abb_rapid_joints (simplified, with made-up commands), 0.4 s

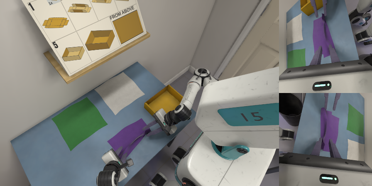R joints 71 26 -82 134 -134 81 15, 362 48 68, 39 45 -80, 91 -9 39, 30. L joints 60 88 -68 133 -85 50 -62, 380 221 68, 30 -51 -80, -91 9 -40, 30. Torso joints 291. Base. Camera 183 332 969, 36 -41 -84, -73 -69 2
T_ROB_R: MoveAbsJ [70.5,25.6,-82.4,133.7,-133.8,80.5,14.8], v10, fine, tool0;
T_ROB_R: g_MoveTo 30.3;
T_ROB_L: MoveAbsJ [60.0,88.2,-68.5,133.1,-84.9,49.5,-61.7], v10, fine, tool0;
T_ROB_L: g_MoveTo 30.1;
Set_torso [291.2];
Set_base [0.0,0.0,0.0];

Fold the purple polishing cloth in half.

T_ROB_R: MoveAbsJ [74.4,24.5,-77.9,125.6,-118.3,80.2,10.3], v100, fine, tool0;
T_ROB_L: MoveAbsJ [67.9,79.1,-68.6,126.5,-82.1,64.0,-55.1], v100, fine, tool0;
Set_base [-0.2,0.0,0.0];
